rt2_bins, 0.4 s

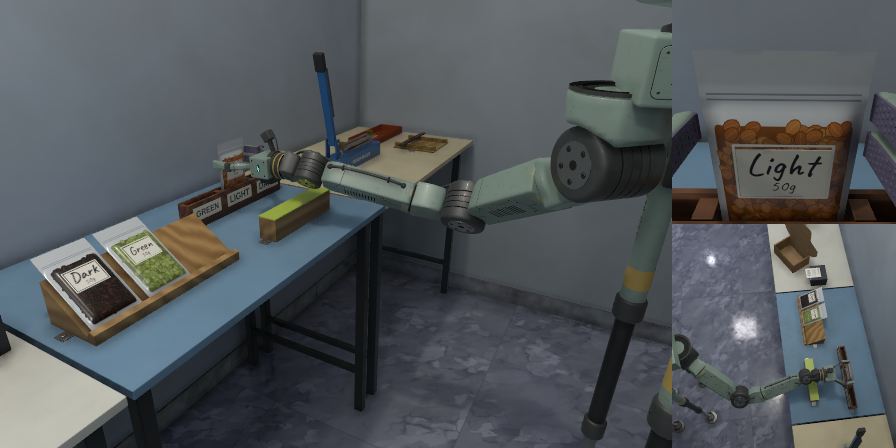R 1021 -309 135, 98 -21 -3, -21 -98 0, 106. Base. Camera 377 769 484, 29 -87 -40, -95 -32 0

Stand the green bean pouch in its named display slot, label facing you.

0 105 135 132 129 129 128 31 128 128 128
